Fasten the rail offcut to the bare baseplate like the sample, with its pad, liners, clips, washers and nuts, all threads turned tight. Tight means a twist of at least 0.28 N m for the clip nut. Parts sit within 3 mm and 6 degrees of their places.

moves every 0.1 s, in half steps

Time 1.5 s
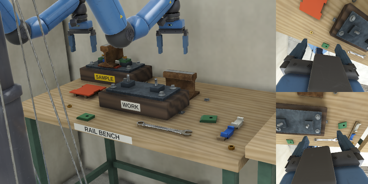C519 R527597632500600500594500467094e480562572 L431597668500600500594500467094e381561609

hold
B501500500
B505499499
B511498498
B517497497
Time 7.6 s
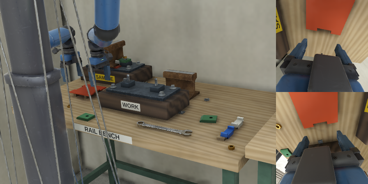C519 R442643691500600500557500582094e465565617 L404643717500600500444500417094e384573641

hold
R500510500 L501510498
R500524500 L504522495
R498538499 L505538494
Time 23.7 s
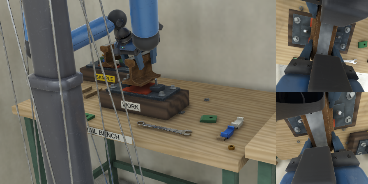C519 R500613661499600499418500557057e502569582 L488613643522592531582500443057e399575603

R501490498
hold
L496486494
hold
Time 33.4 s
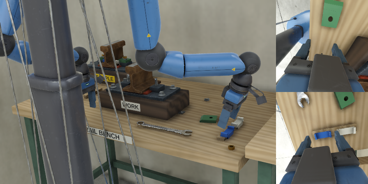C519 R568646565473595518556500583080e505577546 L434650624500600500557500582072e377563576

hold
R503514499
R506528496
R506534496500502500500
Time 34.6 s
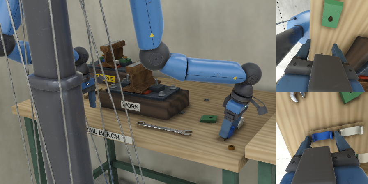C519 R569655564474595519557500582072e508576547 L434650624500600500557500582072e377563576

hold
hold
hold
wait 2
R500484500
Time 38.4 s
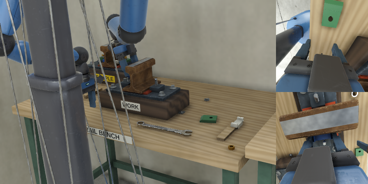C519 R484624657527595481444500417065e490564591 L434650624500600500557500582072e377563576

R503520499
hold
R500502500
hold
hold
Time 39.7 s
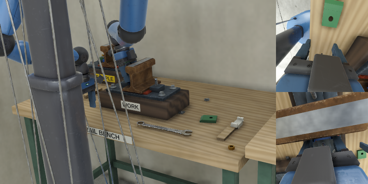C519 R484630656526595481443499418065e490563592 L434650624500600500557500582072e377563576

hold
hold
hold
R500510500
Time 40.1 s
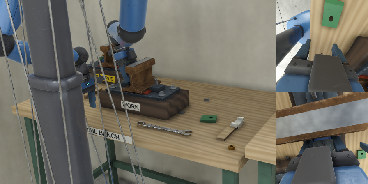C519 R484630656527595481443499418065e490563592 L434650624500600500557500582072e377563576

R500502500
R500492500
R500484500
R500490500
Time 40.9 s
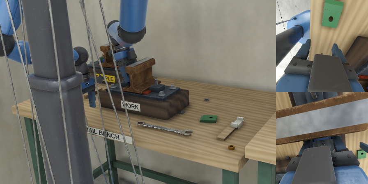C519 R484630656526595481443499418065e490563591 L434650624500600500557500582072e377563576

R502516501
hold
hold
R503504499 L517488502504512497514
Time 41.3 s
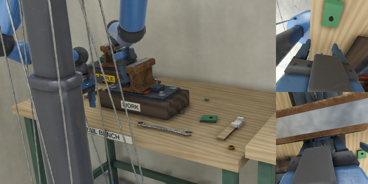C519 R484630656526595481443499418065e490563592 L434650624500600501558499582072e377563576

R502488501 L537472503507526495500
R501460507 L562452502514546494500
R499436515498498499500 L582438501520560492500
R507438544497498501500 L595428498524568492500
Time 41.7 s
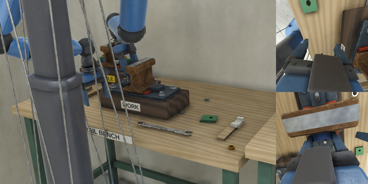C519 R484621659527595481444499417065e490563592 L449638624508599511583487554086e370564590

R516456575 L597424498528572494500
R523482588 L594428500528570498500
R525506584503500499500 L589432505529566501500
R522514567 L585432509532566503500
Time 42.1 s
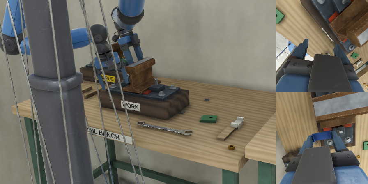C519 R488618675527594481444499417065e489550609 L467624624518595524598480507086e377569604

R515510546 L580432518537570507500
R509504522 L567438536539570511500
L549448554542566514500
L534478557532548512500
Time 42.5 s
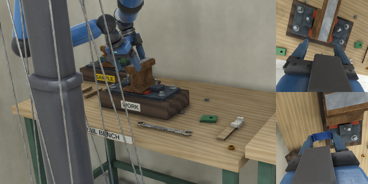C519 R491619682526595482444500417065e489541617 L483610634528587541586497449086e387573606

R497502501 L527516549515524505500
R499502502 L521536538506508501500
R500500500500502500500 L516540526
L512532515
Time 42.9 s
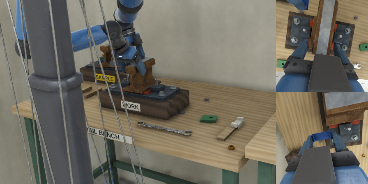C519 R491619682526595482443500418065e489541617 L487618641529585543582500443086e391574603

L507518508500498500461
L503508504
hold
hold
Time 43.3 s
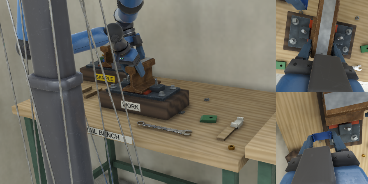C519 R491619682526595482443500418065e489541617 L488619642529585543583500444065e392574603

hold
L501500498
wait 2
L501494498498500499500
L501488498
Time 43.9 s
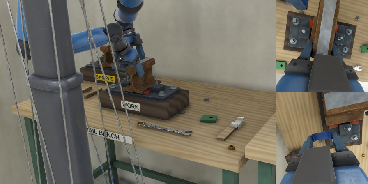C519 R491619682526595482443500418065e489541617 L488619642529585544583501444057e392574603

L499484497497500501500
L500480496
L501480494497498501500
L501480494
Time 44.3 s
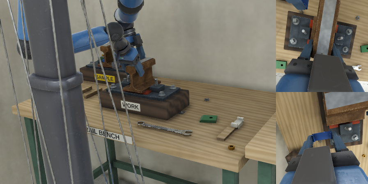C519 R491620682526595481443500418065e489541617 L488619643528586543583501444057e392574603

L501482494498498499500
hold
L501488494501498498500
L501492494
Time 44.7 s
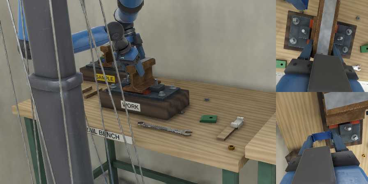C519 R491619682526595481443500418065e489541617 L488619642528586543583501445057e393574603

L502496496501498498500
L502500496501498498500
L501500498
hold
L501500498
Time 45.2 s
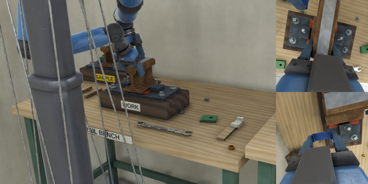C519 R490619682526595482443500418065e489541617 L488619642528585544584501445057e393574603

hold
L500500500500500500500
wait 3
L500500500500500500523
hold
hold
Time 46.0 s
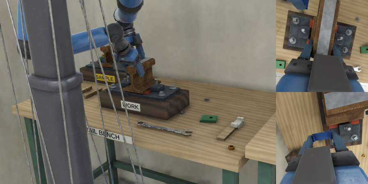C519 R490619682526595482443500418065e489541617 L488619642528585544584500446063e393574603

hold
L498502499
hold
hold
L495492493
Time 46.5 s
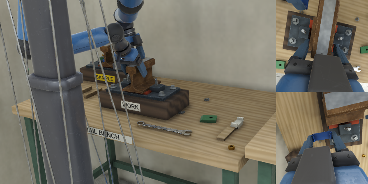C519 R491619682526595482443500418065e489541617 L488619642528585544584500446080e393574603

L492480485
L484464474
L475448465
R494494486 L454446468498500499500
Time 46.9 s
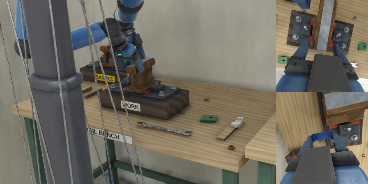C519 R491619682526595482443500418065e489541617 L485612637528585544584500445080e389573605

R488490465 L431452477
R481486439 L417470492
R475484420 L411490507
R474488413 L410502515
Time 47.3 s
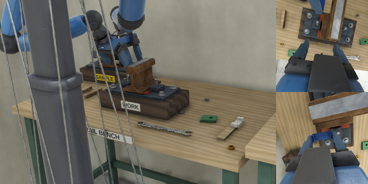C519 R487617670526595482443500418065e489556603 L468605635529585543584499445080e372567604

R480506420 L407508520
R488524436498500499500 L411510522
R497538462 L434508516
R503542486 L462504510
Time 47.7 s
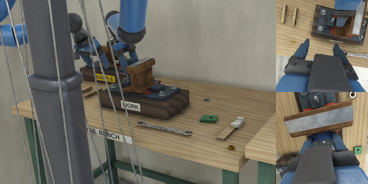C519 R484621657527595482443500418065e490564591 L449607639529585543584499445080e357555588

R505532498 L486502506
R504518502
hold
R500502500
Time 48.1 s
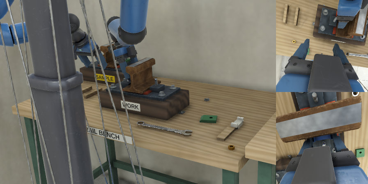C519 R484626656527595481443500418065e490564590 L448607640529585544584500445080e357553584

L498498499
hold
hold
R500504500
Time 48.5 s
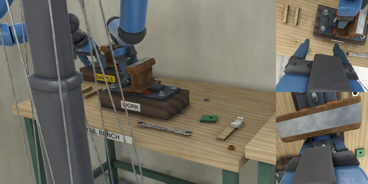C519 R484626656527595482443500418065e490564590 L447607639529585544584500446080e357553584

R497510501
R497514501
R497516501
R500518500
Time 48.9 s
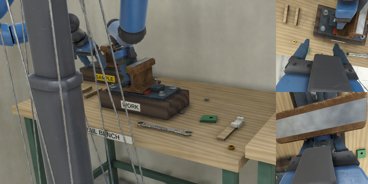C519 R484629656527595481443500418065e490564591 L448607640529585544584500446080e357553584

R500518500
R501512498
R500508500 L500500500
hold
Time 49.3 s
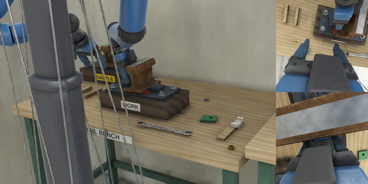C519 R484632656527595482443500418065e490564591 L448607640529585544584500446080e357553584

hold
hold
R501500498500500500511
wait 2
R500500500
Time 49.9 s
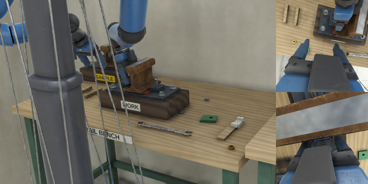C519 R484632656527595482443500418076e490564591 L447607640529585544584500446080e357553584

hold
hold
R500490500
R500474500
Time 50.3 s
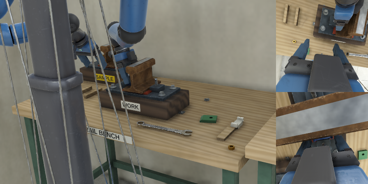C519 R484631656527595481443500418076e490564591 L447607640529585544584500446080e357553584

R492452507501486507504
R476426521503464517500
R470410528505442525500
R474408525508426529500
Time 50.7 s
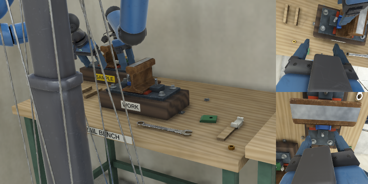C519 R479614661517598492473497404080e490565589 L447607640529585544584500446080e357553583

R496422507511420528500
R531446482512416521500
R564470458510416516500
R586488440510420512500
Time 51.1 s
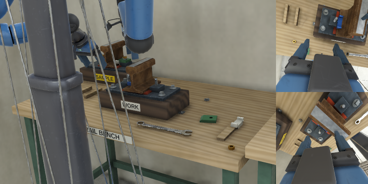C519 R487603656502600506535505406080e496570579 L447607640529585544584500445080e357553583

R598502430510424507500
R600512425511426505500
R599520424510430503500
R596526425509432500500
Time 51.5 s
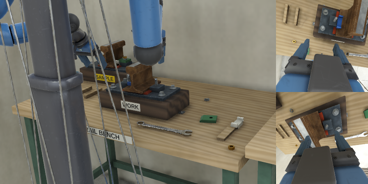C519 R509606640492599513578514439080e504576560 L448607639529585544584500445080e357553583

R596532425509434500500
R596536425510438498500
R596540425508440497500
R594542424509442496500
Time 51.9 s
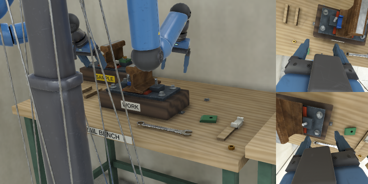C519 R530614623486598516597517483080e503577547 L447607639529585544584500446080e357553583

R593544426511442496500
R593544426511442496500
R591546425509442496500
R591548425511442496500
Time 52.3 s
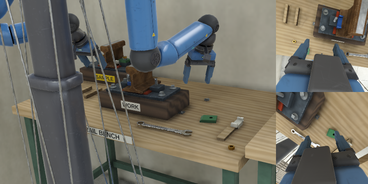C519 R550623607480597517595514528080e501577545 L447607640529585544584500446080e357553583

R593550426512444495500
R594550424512444495500
R591550425513444496500
R593550426513444496500
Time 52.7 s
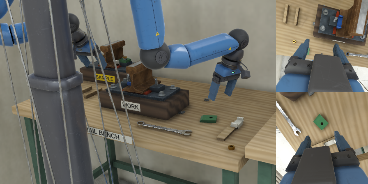C519 R569634591475595518574507566080e509576549 L447607640529585544584500445080e357553583

R582550434512452495500
R562550448509464496500
R539544468506476496500
R516534486
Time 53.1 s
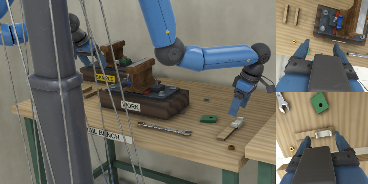C519 R581643582473594519557500582080e520575551 L448607639529585544584500445080e357553583

R502522496
R500508500
hold
hold
hold
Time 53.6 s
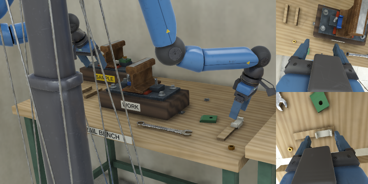C519 R581646582473595518556500583080e521574551 L447607640529585544584500446080e357553583

R503514504
R504528506
R502534505 L500500500
R501534503500502500500
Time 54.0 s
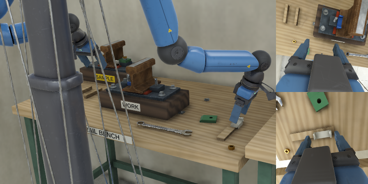C519 R582651583473595518556500583080e523574552 L448607640529585544584500446080e357553584

R502524501
R502514501
R500506500
hold
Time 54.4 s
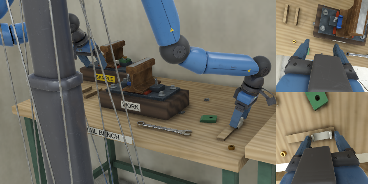C519 R582655583473595519557500582080e524574552 L448607640529585544584500446080e357553584

R500500500500500500476
R500500500
hold
hold
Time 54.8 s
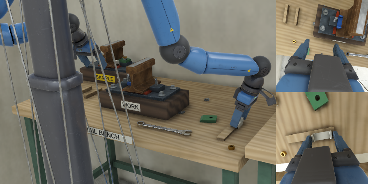C519 R582655583473595519557500582066e525574552 L448607640529585544584500446080e357553584

hold
hold
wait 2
R500486500
R497468501
